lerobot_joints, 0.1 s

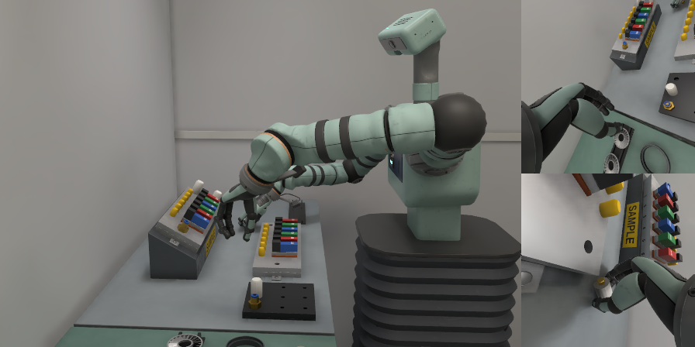R joints 20 49 -30 112 43 -68 7, 492 -264 15, 38 -38 -84, 67 74 -3, 30, tips 13 17 105, 17 59 105, 4 60 106. L joints 90 104 -93 107 128 -49 -5, 451 398 218, 0 0 -100, -86 51 0, 25, tips 13 -21 105, 18 -58 105, 3 -58 105. Torso joints 310. Base. Camera 344 1320 549, 7 -97 -22, -100 -7 0
{"right_j1.pos": 20.2, "right_j2.pos": 49.1, "right_j3.pos": -29.5, "right_j4.pos": 112.2, "right_j5.pos": 43.5, "right_j6.pos": -67.5, "right_j7.pos": 7.2, "right_grip.pos": 37, "right_thumb_x.pos": 12.8, "right_thumb_y.pos": 17.0, "right_thumb_z.pos": 104.5, "right_index_x.pos": 17.2, "right_index_y.pos": 59.1, "right_index_z.pos": 105.1, "right_middle_x.pos": 3.8, "right_middle_y.pos": 60.4, "right_middle_z.pos": 105.5, "left_j1.pos": 89.7, "left_j2.pos": 104.5, "left_j3.pos": -93.2, "left_j4.pos": 107.5, "left_j5.pos": 127.6, "left_j6.pos": -48.6, "left_j7.pos": -4.7, "left_grip.pos": 30, "left_thumb_x.pos": 12.8, "left_thumb_y.pos": -20.6, "left_thumb_z.pos": 104.7, "left_index_x.pos": 17.6, "left_index_y.pos": -57.7, "left_index_z.pos": 104.9, "left_middle_x.pos": 3.0, "left_middle_y.pos": -57.8, "left_middle_z.pos": 105.3, "t1.pos": 310.0, "forward.pos": 0.0, "left.pos": 0.0, "turn_left.pos": 0.0}

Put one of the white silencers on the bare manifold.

{"right_j1.pos": 22.3, "right_j2.pos": 51.2, "right_j3.pos": -29.0, "right_j4.pos": 109.7, "right_j5.pos": 53.9, "right_j6.pos": -66.9, "right_j7.pos": 5.9, "right_grip.pos": 52, "right_thumb_x.pos": 12.8, "right_thumb_y.pos": 12.9, "right_thumb_z.pos": 104.5, "right_index_x.pos": 17.3, "right_index_y.pos": 69.0, "right_index_z.pos": 105.2, "right_middle_x.pos": 3.8, "right_middle_y.pos": 65.4, "right_middle_z.pos": 105.5, "left_j1.pos": 89.8, "left_j2.pos": 104.4, "left_j3.pos": -93.2, "left_j4.pos": 107.5, "left_j5.pos": 127.6, "left_j6.pos": -48.6, "left_j7.pos": -4.7, "left_grip.pos": 31, "left_thumb_x.pos": 13.1, "left_thumb_y.pos": -20.5, "left_thumb_z.pos": 103.9, "left_index_x.pos": 17.6, "left_index_y.pos": -57.6, "left_index_z.pos": 104.9, "left_middle_x.pos": 3.0, "left_middle_y.pos": -58.6, "left_middle_z.pos": 105.3, "t1.pos": 310.0, "forward.pos": 0.0, "left.pos": -0.1, "turn_left.pos": 0.0}
